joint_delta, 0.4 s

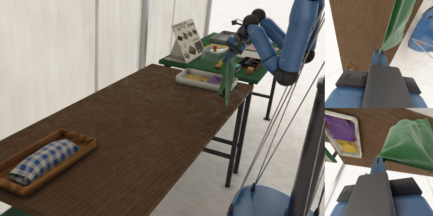R joints -11 -12 140 -4 -104 168, 391 -164 1109, 42 1 -91, -33 93 -14, 2. L joints -36 -5 133 -15 -108 -60, 386 56 1108, 42 1 -91, -91 -3 -42, 5. Torso joints 840. Base. Camera -28 1911 1632, 34 -85 -40, -92 -39 7

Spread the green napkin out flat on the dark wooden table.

R494495506493497500498 L498495508499498501496 B506499500
